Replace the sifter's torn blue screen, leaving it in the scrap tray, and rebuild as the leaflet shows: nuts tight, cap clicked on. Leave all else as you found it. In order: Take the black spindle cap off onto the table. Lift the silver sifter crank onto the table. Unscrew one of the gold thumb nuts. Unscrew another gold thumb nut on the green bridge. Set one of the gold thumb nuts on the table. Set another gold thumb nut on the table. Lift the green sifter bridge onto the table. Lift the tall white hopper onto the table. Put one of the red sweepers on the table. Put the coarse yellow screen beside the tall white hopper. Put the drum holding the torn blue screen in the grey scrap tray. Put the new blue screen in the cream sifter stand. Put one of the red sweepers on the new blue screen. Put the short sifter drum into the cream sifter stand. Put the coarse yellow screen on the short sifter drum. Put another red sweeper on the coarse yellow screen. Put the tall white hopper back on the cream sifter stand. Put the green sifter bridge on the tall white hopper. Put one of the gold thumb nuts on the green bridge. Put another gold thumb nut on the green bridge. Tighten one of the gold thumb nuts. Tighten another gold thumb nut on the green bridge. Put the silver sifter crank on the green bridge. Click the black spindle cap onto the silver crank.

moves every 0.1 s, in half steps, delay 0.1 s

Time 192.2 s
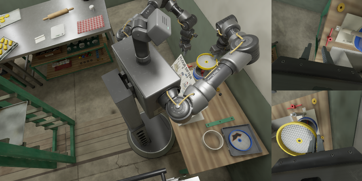C560 R602733422500600500597500523005e591644362 L558760465500600500522500402035e515655495

R496560496
R496580496
R498586498
R498580496
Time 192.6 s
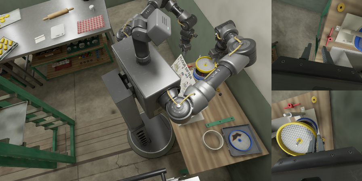C560 R602743422500600500597500523005e592652363 L558760465500600500522500402035e515655495

R496568496
R496546496
R496526496
Re493510513
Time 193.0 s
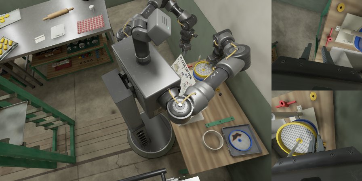C560 R602757422500600500597500523005e591661365 L558760465500600500522500402035e515655495

hold
hold
hold
R498504496500500500518
hold
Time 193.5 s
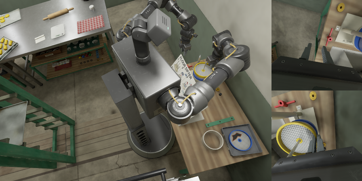C560 R602757422500600500597500523005e591661365 L558760465500600500522500402035e515655495

hold
hold
R496500498
hold
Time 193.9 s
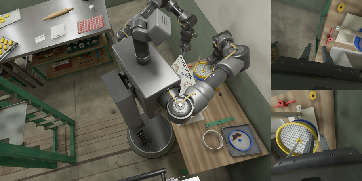C560 R602758422500600500597500523023e591662365 L558760465500600500522500402035e515655495

R496496496 L498502496
R496474496 L504510480
R498448494 L513522459
R497420482500498500500 L523544438
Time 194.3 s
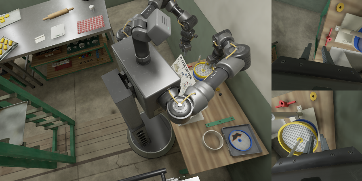C560 R602755422500600500597500523023e592661365 L559761463500600500522500402035e516656494

R495406462500494500500 L527562430
R491410435500492500500e528428444 L523564436
R489428411500490500500 L515552455
R487456391498488500500 L504530478
